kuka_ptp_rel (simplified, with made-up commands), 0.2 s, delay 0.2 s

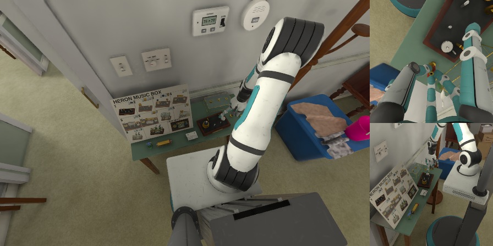R joints 35 39 115 0 25 -23, 442 -264 101, 0 -1 -100, 98 -19 1, 7, tips 0 -11 146, 99 -32 140, 7 9 146, -7 10 147, -91 -30 145. Torso joints 767. Camera 5 171 915, 46 -10 -88, -21 -98 0

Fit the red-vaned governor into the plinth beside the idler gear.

PTP_REL {A1 -2.85, A2 -0.22, A3 0.34, A4 -0.86, A5 -0.12, A6 1.43}
GRIP(0.0)
SET_index({index_x -0.9, index_y 0.7, index_z 0.4})
